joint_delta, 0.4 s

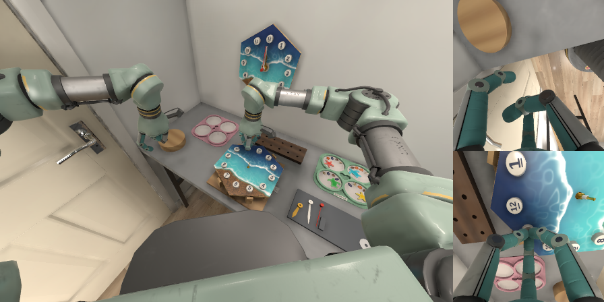R joints 88 34 -94 94 -124 102 108, 530 -169 80, 0 0 -100, -17 99 0, 1, tips 0 -8 147, 9 3 147, -6 4 147. L joints 105 31 -105 102 -121 105 -84, 519 177 152, 10 16 -98, -49 -85 -19, 46, tips 0 -28 102, 28 -16 147, -28 -16 147. Torso joints 379. Base. Camera 103 -11 560, 64 -10 -76, -15 -99 0

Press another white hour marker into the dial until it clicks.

R501499498494502501494499t500501500i499501500m500500500 L498498499493501499496501t500500499i500500500m500499500 B500500500
